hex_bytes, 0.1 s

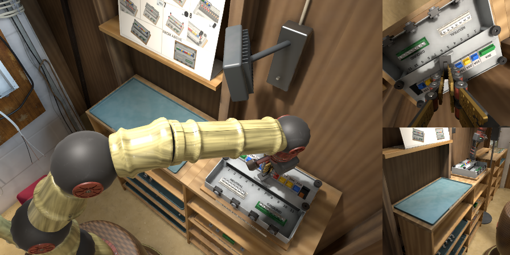R 236 746 409, 10 97 22, -43 -16 89, 7. Base. Camera 919, -1 79 61, 100 1 0

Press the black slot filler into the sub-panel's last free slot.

75073980782485073AFFF800800800
